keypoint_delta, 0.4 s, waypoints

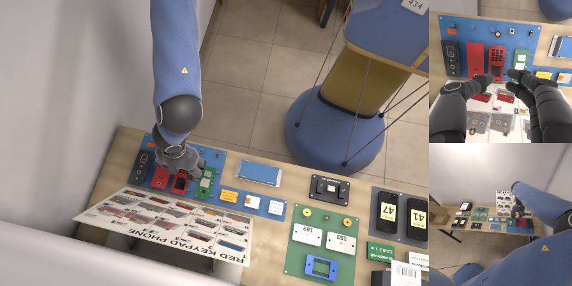R -117 902 287, -1 100 1, 98 1 -22, 24, tips 0 -25 175, 15 22 177, -15 22 177. Base. Camera 1012, -2 92 38, 100 3 0

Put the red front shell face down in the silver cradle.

R495546501496501501507500496t500498502i500503502m500503502 B500500500
